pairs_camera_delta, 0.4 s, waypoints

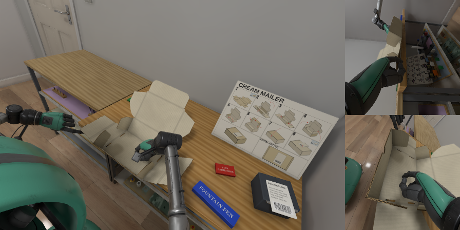R -101 192 669, -8 82 57, -62 -48 62, 0, tips 33 78 94, 29 110 121, 6 40 64, -10 37 59, -22 37 55. L -467 60 794, 41 18 90, -90 -12 43, 0, tips 32 -78 95, 29 -110 121, 6 -40 64, -10 -37 58, -22 -38 55. Base. Camera 1354, 14 -77 -62

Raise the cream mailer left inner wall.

R: position x=+3 y=+16 z=+7 rotation rx=-3.6 ry=+2.0 rz=-2.3 thumb thumb_x=+0 thumb_y=+0 thumb_z=+0 index index_x=-5 index_y=-15 index_z=+4 middle middle_x=+0 middle_y=+0 middle_z=+0 ring ring_x=+0 ring_y=-1 ring_z=+0 little little_x=+0 little_y=+0 little_z=+0 | L: position x=+27 y=-40 z=-36 rotation rx=-4.7 ry=+1.1 rz=+2.2 thumb thumb_x=+0 thumb_y=+0 thumb_z=+0 index index_x=+0 index_y=+0 index_z=+0 middle middle_x=+0 middle_y=+1 middle_z=+0 ring ring_x=+0 ring_y=+0 ring_z=+0 little little_x=+0 little_y=+0 little_z=+0 | base forward=+0 left=+0 turn_left=+0.0
